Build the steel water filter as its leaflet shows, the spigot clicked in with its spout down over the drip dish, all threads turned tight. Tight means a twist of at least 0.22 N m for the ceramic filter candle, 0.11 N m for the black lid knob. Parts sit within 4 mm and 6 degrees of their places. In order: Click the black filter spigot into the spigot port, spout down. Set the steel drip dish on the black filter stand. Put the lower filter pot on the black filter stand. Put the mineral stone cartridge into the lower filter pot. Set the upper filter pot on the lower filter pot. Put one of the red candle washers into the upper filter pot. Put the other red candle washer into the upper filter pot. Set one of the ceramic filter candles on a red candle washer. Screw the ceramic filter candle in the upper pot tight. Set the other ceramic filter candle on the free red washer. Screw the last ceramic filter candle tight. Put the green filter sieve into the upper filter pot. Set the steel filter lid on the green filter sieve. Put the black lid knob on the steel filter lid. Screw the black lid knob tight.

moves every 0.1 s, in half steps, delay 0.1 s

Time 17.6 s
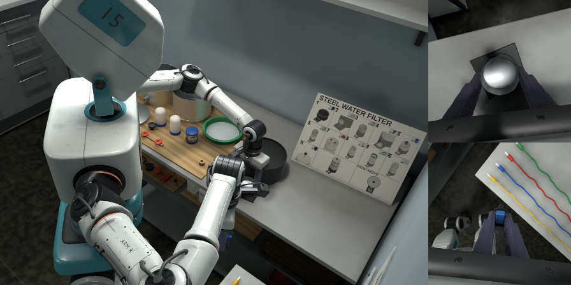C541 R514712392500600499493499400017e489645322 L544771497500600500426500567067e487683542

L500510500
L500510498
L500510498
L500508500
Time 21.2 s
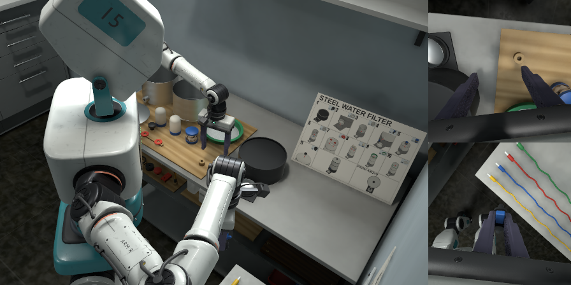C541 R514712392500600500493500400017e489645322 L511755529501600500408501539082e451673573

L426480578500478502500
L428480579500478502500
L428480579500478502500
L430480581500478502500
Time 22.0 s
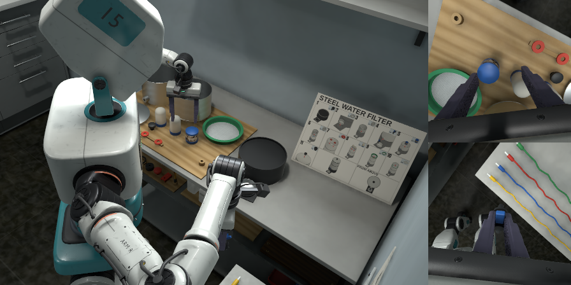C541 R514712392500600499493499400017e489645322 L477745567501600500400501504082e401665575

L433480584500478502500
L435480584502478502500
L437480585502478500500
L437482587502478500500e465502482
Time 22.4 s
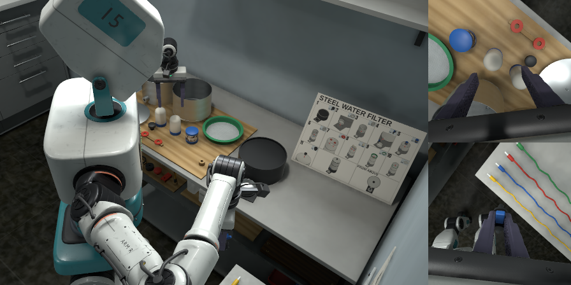C541 R514712392500600499493499400017e489645322 L464741583501600500401501488082e390665571

L439480587502478502500
L441480588500478500500
L440480590502478500500
L440480590502478500500e498502500
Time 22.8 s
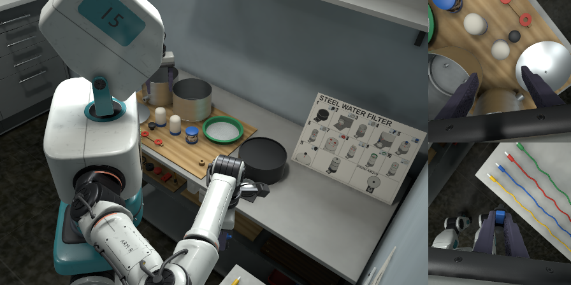C541 R514712392500600499493499400017e489645322 L449736605501600499405501469082e383664567

L442480590502478502500e507502504
L444482590502478502500e516502510
L446484589502478500500
L455496578502482500500
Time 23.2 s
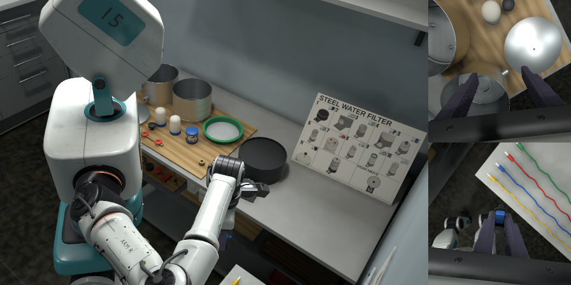C541 R514712392500600499493499400017e489645322 L437732622500600499411500455082e385665568

L464510562502486502500
L479524541502490502500
L490532520
L496522509504498501500
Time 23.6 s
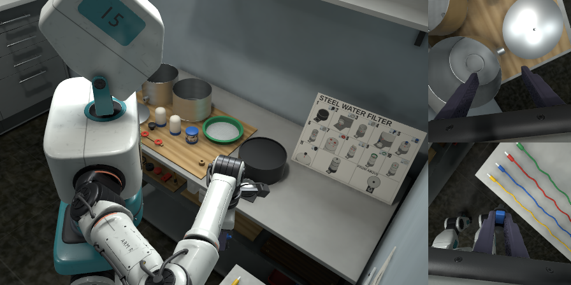C541 R514712392500600499493499400017e489645322 L429734636501600499416500445082e392665571

hold
hold
hold
L502506500500502500460
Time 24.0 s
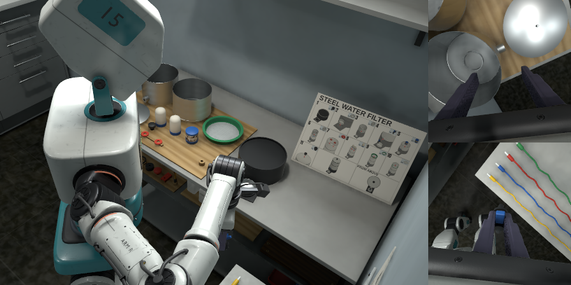C541 R514712392500600499493499400017e489645322 L429737637500600501417500444082e392665571

L500510498500502500460
L500512498500500500460
L500512498500500500460
L500512498500502500465
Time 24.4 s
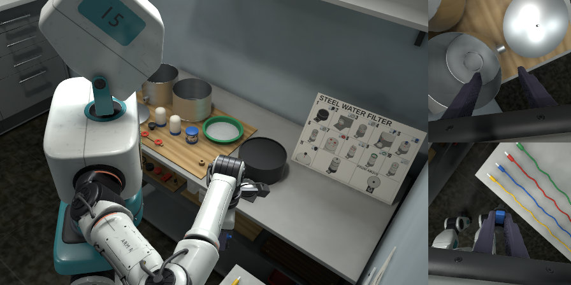C541 R514712392500600499493499400017e489645322 L429739637500600501417500445048e392665571

L500512498
L500514500
L500518500
L500532498
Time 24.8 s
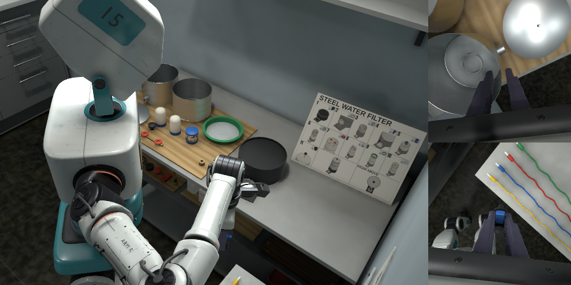C541 R514712392500600499493499400017e489645322 L429741637500600501416500446024e392665571

L500548500e507510506
L500560500e513512507
Re502504500 L500566500e517512508
L500558500
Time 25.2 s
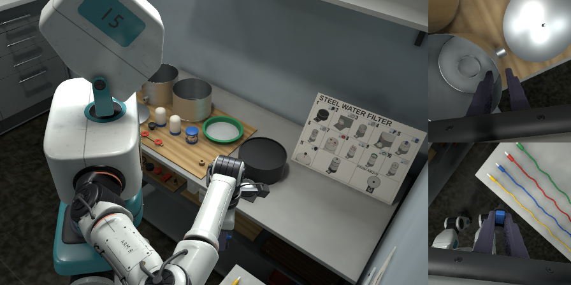C541 R514712392500600500493500400017e489645322 L429751637500600500416500446024e394666572

L502546500
L500536500
L500526500
hold
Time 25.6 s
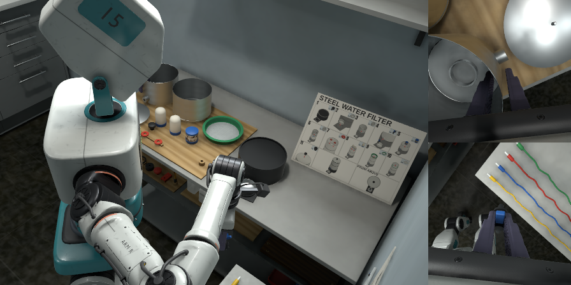C541 R514712392500600499493499400017e489645322 L429762636500600500416500446024e397668574

L500502500
hold
hold
L500500500500500500476
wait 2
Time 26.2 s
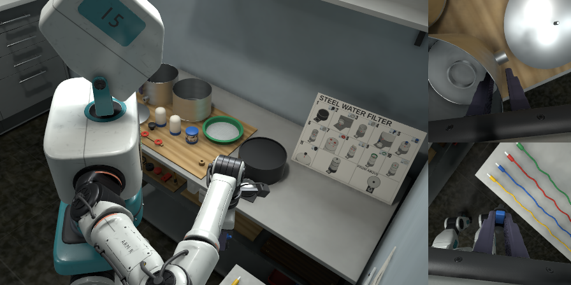C541 R514712392500600499493499400017e489645322 L429764637500600501416501446024e398668574

hold
hold
hold
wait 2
R506508518499494496500 L500476500
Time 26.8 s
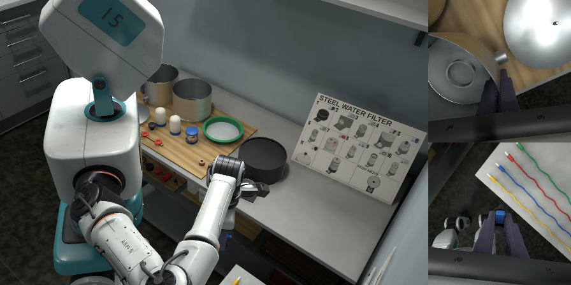C541 R514712392500600499493499400017e489645322 L429764636500600500416500446005e398668574

R513516537500486490500 L500448500
R519526555501480484500e535480538 L502418502500500498500
R523532566503476478500 L502396500
R525532575503474476500 L500388500
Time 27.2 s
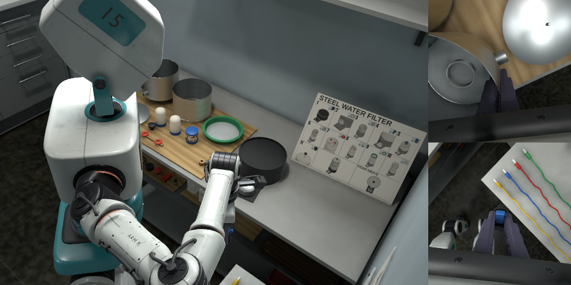C541 R517716400507600499502499400017e495643327 L429754637499600500416499446005e395667573

R526534579505472477500 L500392500e485494495
R526534581507472477500 L508404493e491498496
R524534581509472477500 L518422483
R524534581508472479500 L534450464500498498500
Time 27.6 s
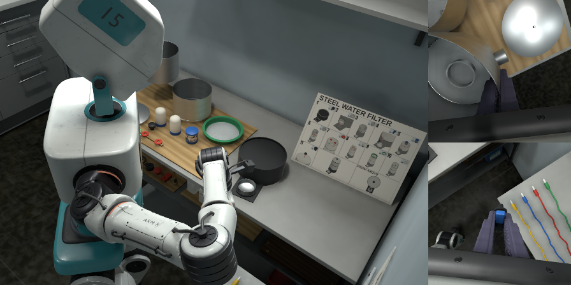C541 R522723417524597504522499403017e505641341 L429731636500600500416500446005e391665571

R526534581508472479500 L550474445
R525532583511472478500 L566490430500498498500
R525532583513470478500e526524549 L573498424500496498500
R523532583513470478500 L576502420498496498500
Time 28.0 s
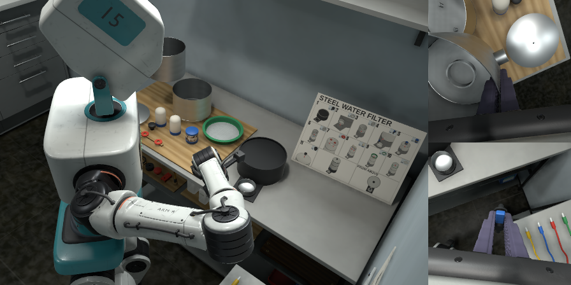C541 R528732437538591518545499411017e515646356 L442724623499600501417499444005e389663570

R523532583514472481500 L577504418e509510506
R521532582516472481500 L577502418499498496500
R521532582516472481500 L577500418499496496500
R521530582516472483500 L577502418498496498500
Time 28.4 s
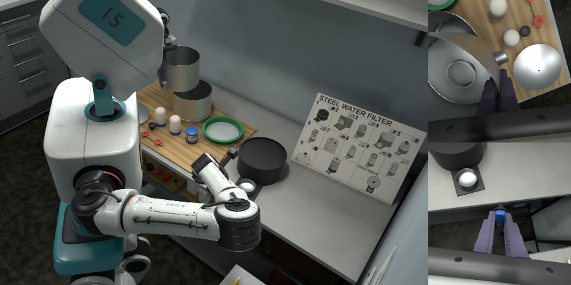C541 R532738454544583534561500421017e519652363 L456725607499600500419499442005e391665571

R521530584518472483500 L576504420500496498500
R521530584518472483500 L576502420
R519530582519472486500 L576500420499498496500
R520528578519474486500 L576502420498496498500
